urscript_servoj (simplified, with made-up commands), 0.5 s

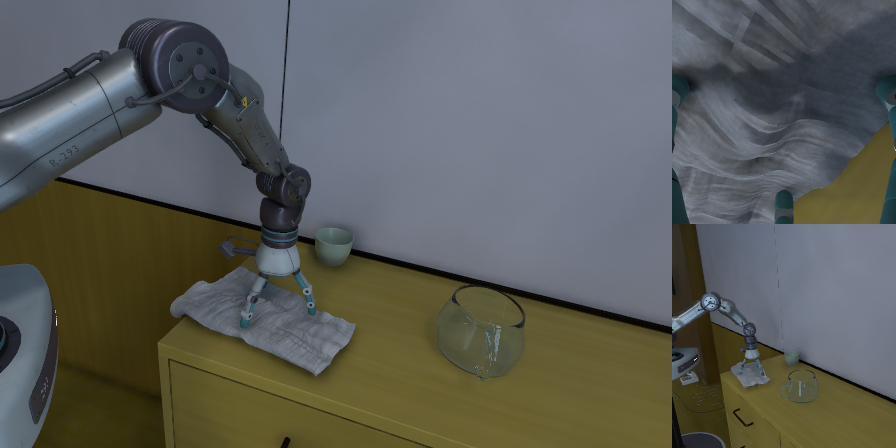R joints -18 51 91 39 -9, 454 131 757, -1 0 -100, 89 45 -1, 119, tips 0 -70 123, 59 34 123, -59 34 123. Torso joints 531. Camera 229 -391 1180, 49 77 -41, 87 -48 13
servoj([-0.3187, 0.8934, 1.5812, 0.6740, -0.1513])
rq_move(0)
set_thumb([0.000, -0.070, 0.123])
set_index([0.059, 0.034, 0.123])
set_middle([-0.059, 0.034, 0.123])
set_torso([0.531])

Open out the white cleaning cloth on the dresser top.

servoj([-0.3185, 0.9115, 1.5797, 0.6574, -0.1601])
set_thumb([0.000, -0.068, 0.124])
set_index([0.058, 0.034, 0.124])
set_middle([-0.059, 0.035, 0.124])
